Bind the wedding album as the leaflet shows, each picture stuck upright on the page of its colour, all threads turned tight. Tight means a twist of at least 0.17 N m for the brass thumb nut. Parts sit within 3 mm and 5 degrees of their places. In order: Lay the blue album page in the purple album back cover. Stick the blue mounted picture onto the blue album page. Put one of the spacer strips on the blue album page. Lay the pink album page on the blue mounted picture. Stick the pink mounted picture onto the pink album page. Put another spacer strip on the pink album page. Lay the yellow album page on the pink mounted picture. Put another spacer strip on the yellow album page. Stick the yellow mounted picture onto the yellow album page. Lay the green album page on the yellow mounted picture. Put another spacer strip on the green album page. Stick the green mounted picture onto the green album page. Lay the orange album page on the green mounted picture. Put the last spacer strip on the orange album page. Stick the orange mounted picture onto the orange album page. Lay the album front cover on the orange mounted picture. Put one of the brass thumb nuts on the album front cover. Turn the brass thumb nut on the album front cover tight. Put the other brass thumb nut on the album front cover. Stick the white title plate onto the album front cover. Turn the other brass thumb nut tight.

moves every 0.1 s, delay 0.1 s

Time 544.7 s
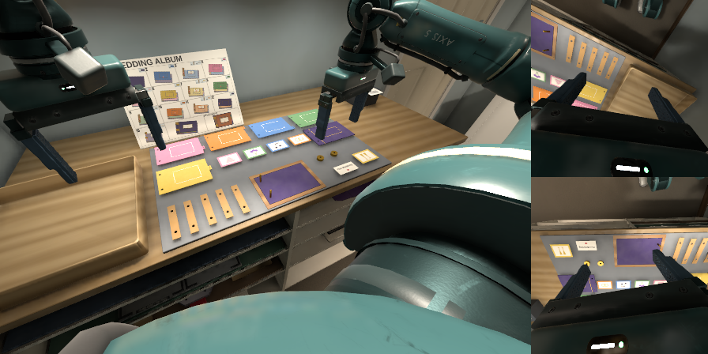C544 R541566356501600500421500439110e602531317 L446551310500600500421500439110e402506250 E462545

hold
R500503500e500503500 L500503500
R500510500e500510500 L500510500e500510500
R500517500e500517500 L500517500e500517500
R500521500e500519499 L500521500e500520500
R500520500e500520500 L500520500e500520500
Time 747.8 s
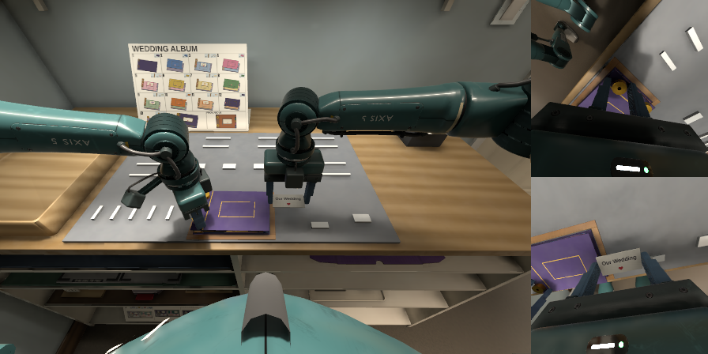C544 R513595327500600500600500500072e584530307 L462600319500600500443500582030e393526294 E500544

L500500500500444500500e501496500
L500500500500443500500
L500500500500443500500
L500500500500442500500e501497500
L500500500501442500500
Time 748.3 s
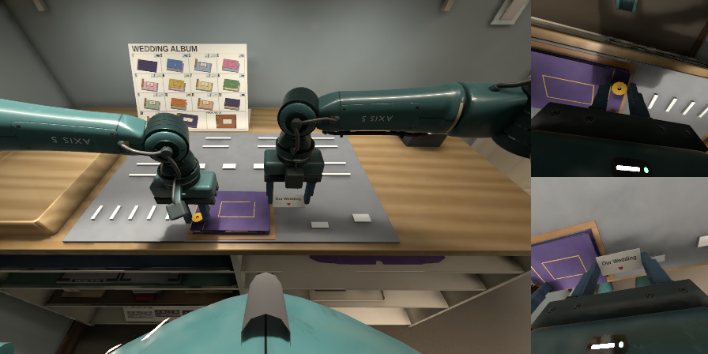C544 R513595327500600500600500500072e584530307 L462600319500600500401500490030e393525294 E500544

L500500500501443500500
L500500500500443500500e501496500
L500500500500442500500
L500500500500442500500
L500500500500443500500e502496500
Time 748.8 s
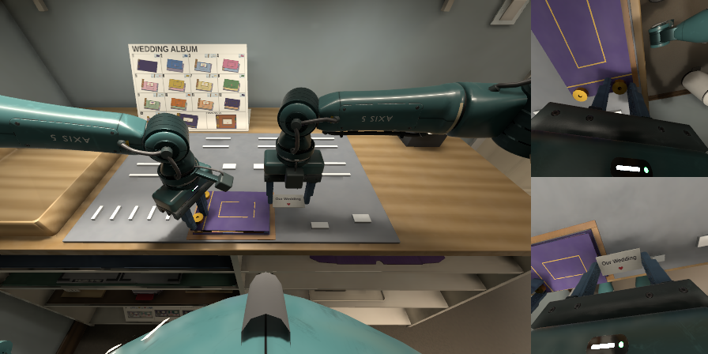C544 R513595327500600500600500500072e584530307 L462600319500600500465500406030e394523294 E500544

L500500500500443500500
L500500500501442500500
L500500500501442500500e502495500
L500500500500443500500
L500500500500442500500
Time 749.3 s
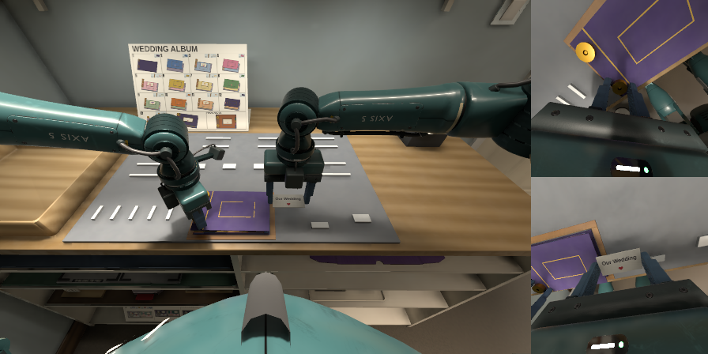C544 R513595327500600500600500500072e584530307 L462600319500600500568500427030e395521294 E500544

L500500500500442500500e503495500
L500500500500443500500
L500500500500443500500
L500500500500442501500
L500500500500442501500e504494501
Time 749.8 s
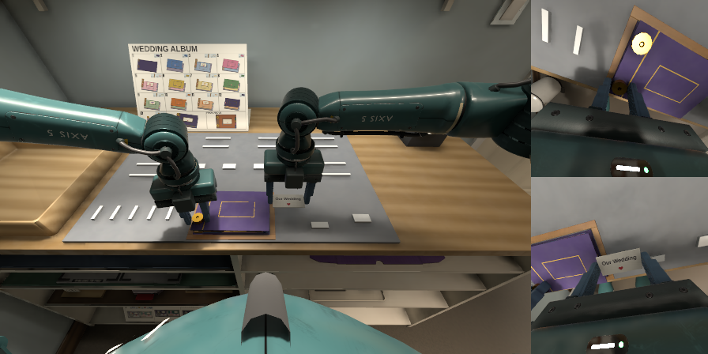C544 R513595327500600500600500500072e584530307 L462600319501600500596499528030e395519294 E500544

L500500500501443500500
L500500500501442500487e502493499
L500499500500442500500
L500500500500451500500
L500500500500492500500
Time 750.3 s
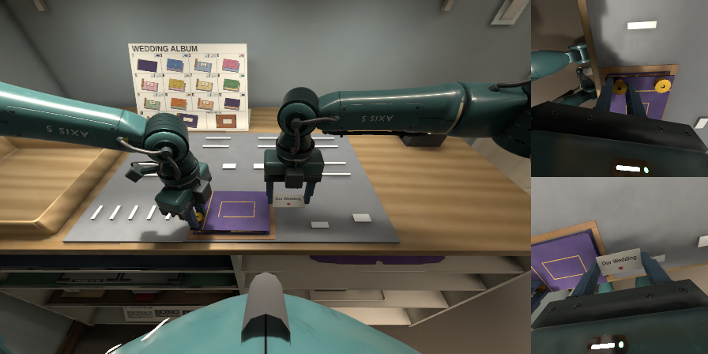C544 R513595327500600500600500500072e584530307 L462600319500600500519500598023e397516294 E500544

L500500500500536500500e500501500
L500500500500555500500
L500500500499558500500
L500500500499558500500
L500500500500558500500e500503501
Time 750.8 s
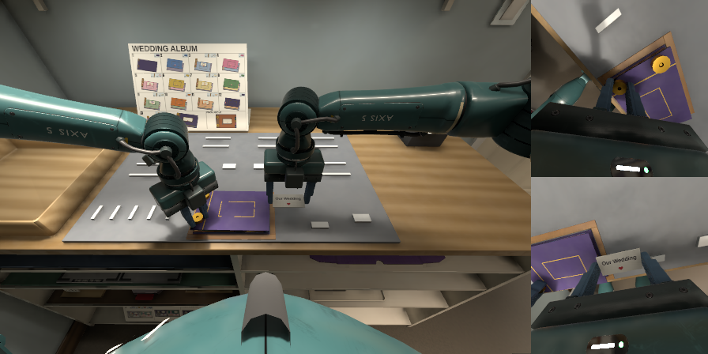C544 R513595327500600500600500500072e584530307 L462600319500600500579500561022e396518294 E500544

L500500500500559500500
L500500500500559500500
L500500500500558500500
L500500500499558500500e501502501
L500500500499558500500
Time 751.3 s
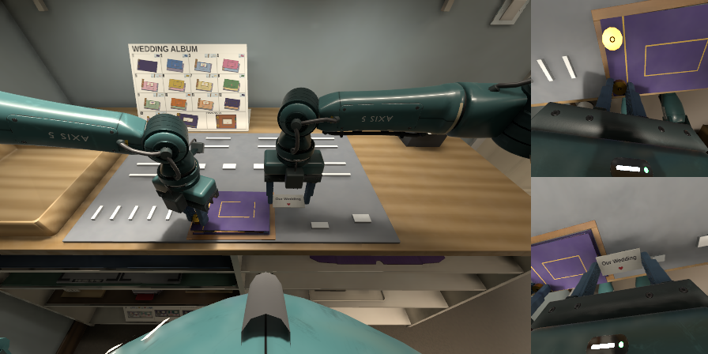C544 R513595327500600500600500500072e584530307 L462600319500600500589500455022e395521294 E500544

L500500500500558500500
L500500500500558500500
L500500500499559500500e499501500
L500500500499559500500
L500500500499558500500
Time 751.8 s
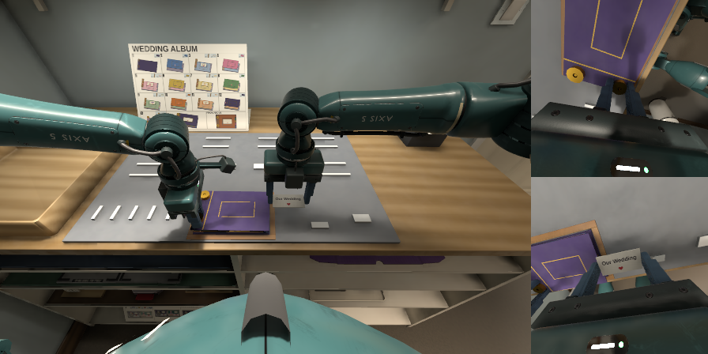C544 R513595327500600500600500500072e584530307 L462600319500600500497500400022e394522294 E500544

L500500500499558500500
L500501500500558500500e500500500
L500501500500558500500
L500500500499559500500
L500500500499559500500
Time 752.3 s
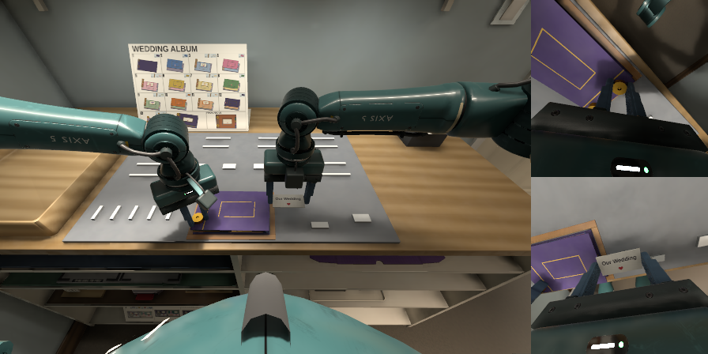C544 R513595327500600500600500500072e584530307 L462600319500600500409500459022e394524294 E500544

L500500500499558500500e501502501
L500500500500558500500
L500500500500558500500
L500500500500558500500e500501500
L500500500500554500500
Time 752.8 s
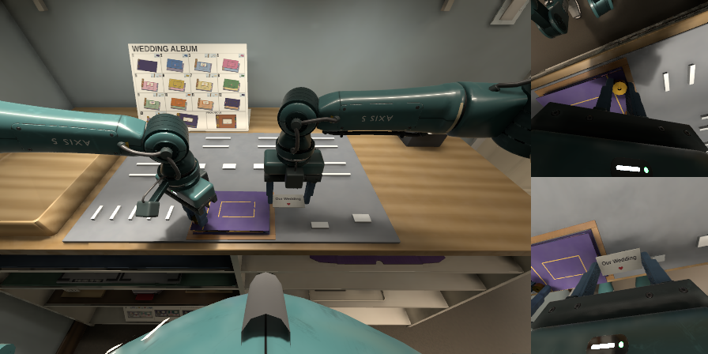C544 R513595327500600500600500500072e584530307 L462600319500600500423500564022e393526294 E500544

L500500500500534500500
L500500500500512500500
hold
hold
L500500500500496500510
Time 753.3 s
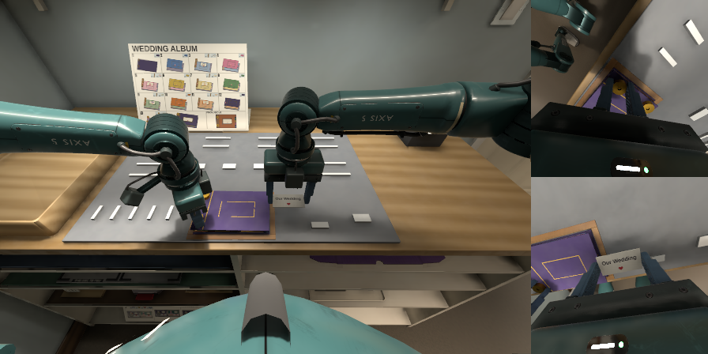C544 R513595327500600500600500500072e584530307 L462600319500600500455500590022e393526294 E500544

L500500500500489500508
L500500500500471500500
L500500500500453500500e503496501
L500500500500445500500
L500500500500444500500
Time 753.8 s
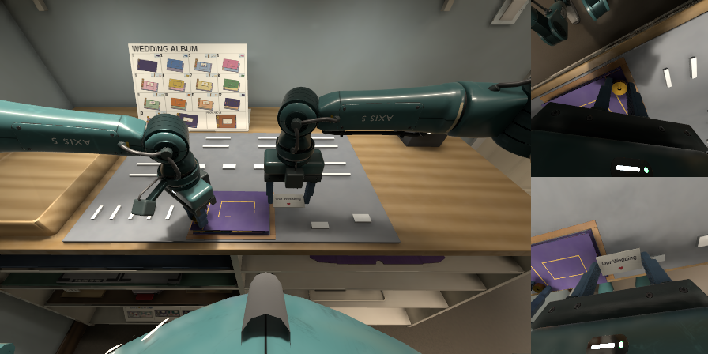C544 R513595327500600500600500500072e584530307 L462600319500600500416500554030e393526294 E500544

L500500500500444500500e501497500
L500500500500444500500
L500500500500444501500
L500500500500444501500e502497501
L500500500501444500500
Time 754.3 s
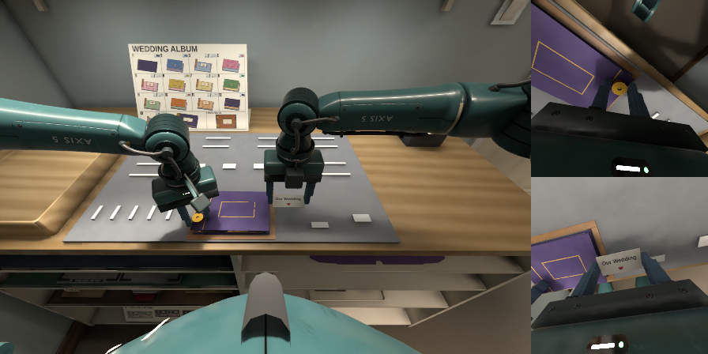C544 R513595327500600500600500500072e584530307 L462600319500600499413499451030e394525295 E500544

L500500500501444500500
L500500500500444500500e502495500
L500500500500444500500
L500500500501444500500
L500500500501444500500
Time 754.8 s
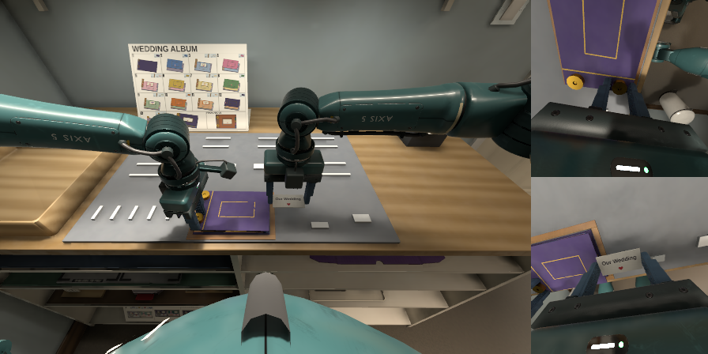C544 R513595327500600500600500500072e584530307 L462600319500600500502500400030e394523294 E500544

L500500500500444500500e502495500
L500500500500444500500
L500500500501445500500
L500500500501445500500e502495500
L500500500500444500500
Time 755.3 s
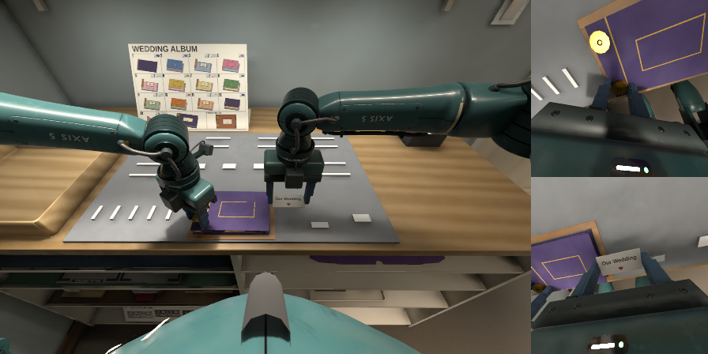C544 R513595327500600500600500500072e584530307 L462601319500600500589500454030e395521294 E500544

L500500500500444500500
L500500500500444500500e503495500
L500500500500444500500
L500500500500444500500
L500500500500444500487
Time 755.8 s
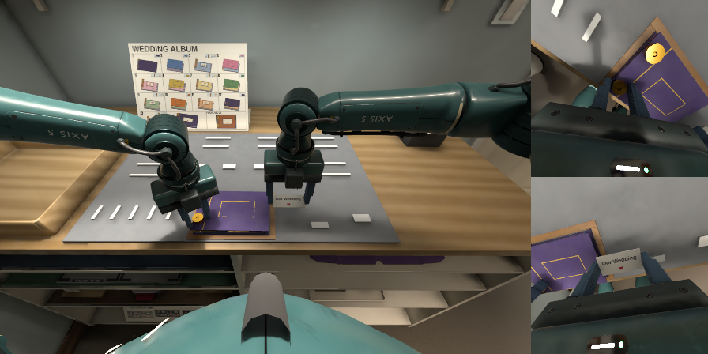C544 R513595327500600500600500500072e584530307 L462600319501600500583500556030e396519294 E500544

L500500500500444501500e505493501
L500500500500452501500
L500500500500492500500
L500500500500536500500
L500500500500555500500e498503500
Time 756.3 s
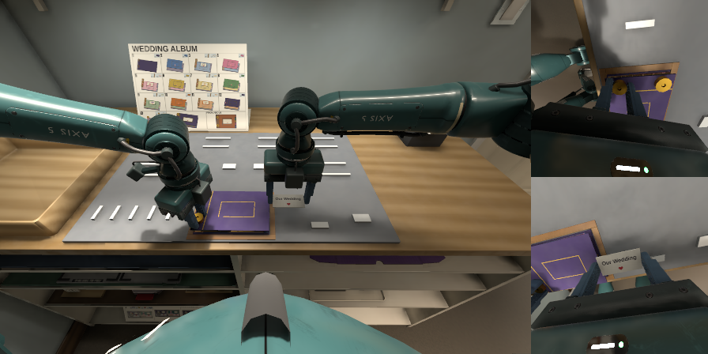C544 R513595327500600500600500500072e584530307 L462600319500600500540500592023e397517294 E500544

L500500500500558500490
L500500500500557500500
L500500500499557500500
L500500500499558500500e499503500
L500500500500558500500
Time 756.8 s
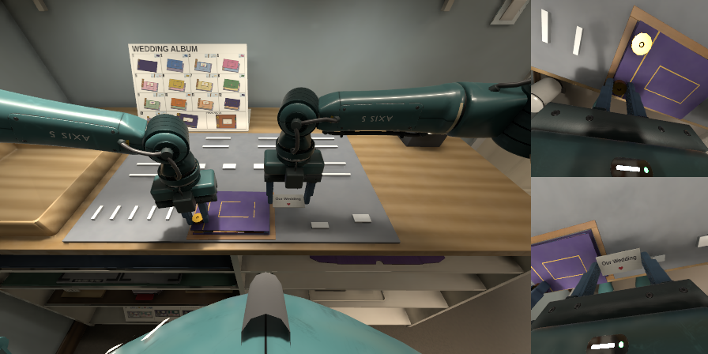C544 R513595327500600500600500500072e584530307 L462601319500600500600500506023e395520294 E500544

L500500500500558500500
L500500500499558500500e498502500
L500500500499558500500
L500500500500558500500
L499500500500557500500e499503500
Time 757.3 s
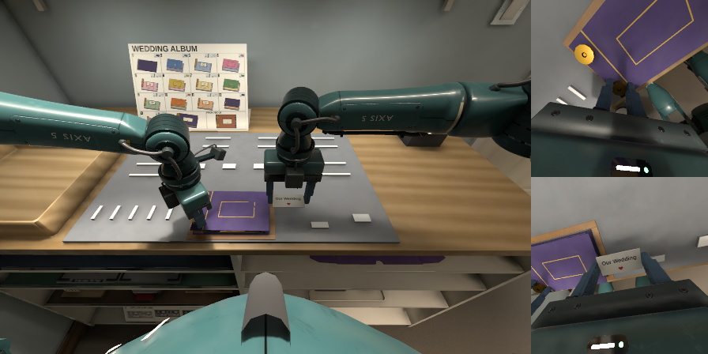C544 R513595327500600500600500500072e584530307 L462600319500600500549500413022e395522295 E500544

L499500500500557500500
L499500500499558500500
L499500500499558500500e499502500
L499500501500558500500
L499500501500558500500
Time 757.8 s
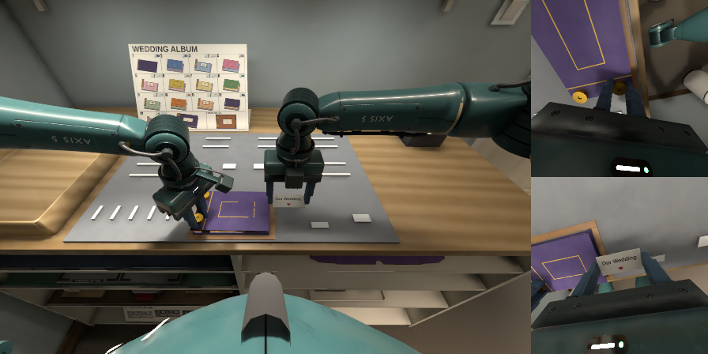C544 R513595327500600500600500500072e584530307 L462601318500600500444500417022e394524295 E500544

L499500501499558500500e500501500
L499500501499558500500
L500500501500558500500
L500501501500553500500
L500500501500533500500
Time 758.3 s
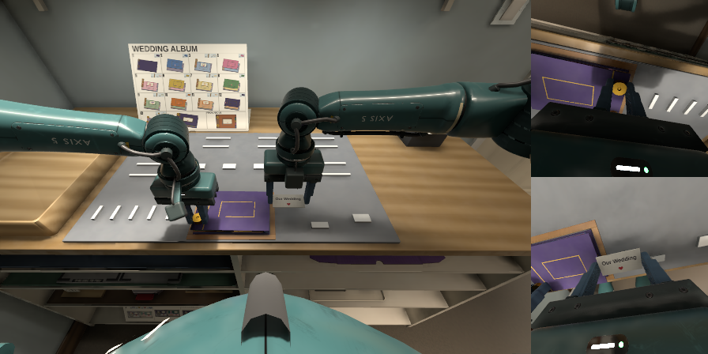C544 R513595327500600500600500500072e584530307 L462600319500600500401500513022e393525294 E500544

hold
L500500500500502500500
hold
L500500500500503500500
L500500500500515500500e503497501
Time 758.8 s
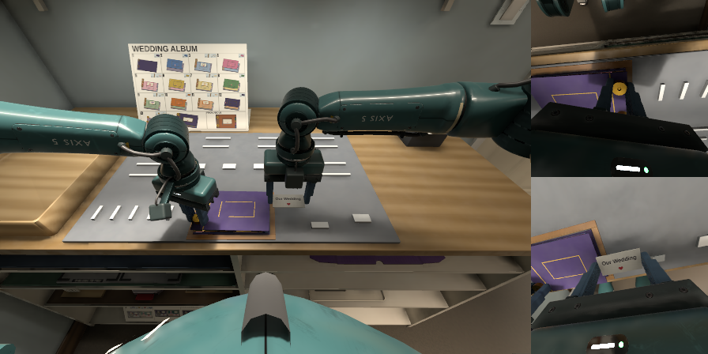C544 R513595327500600500600500500072e584530307 L462600319500600500405500532022e393526294 E500544

L500500500500525500500
L500500500500519500500
hold
hold
L500500500500515500500
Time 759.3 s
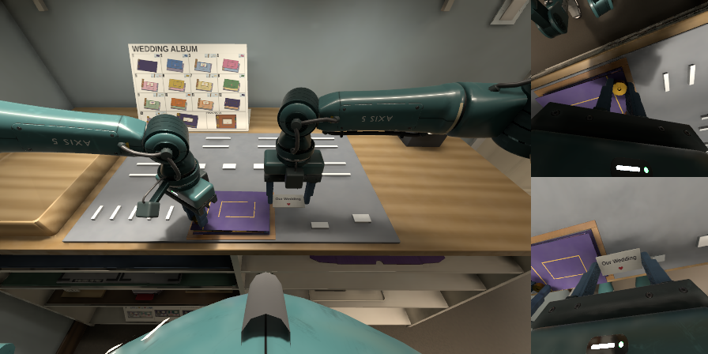C544 R513595327500600500600500500072e584530307 L462601319500600500416500555022e393526294 E500544

L500500500500527500500
L500500500500520500500
hold
hold
L500500500500516500500
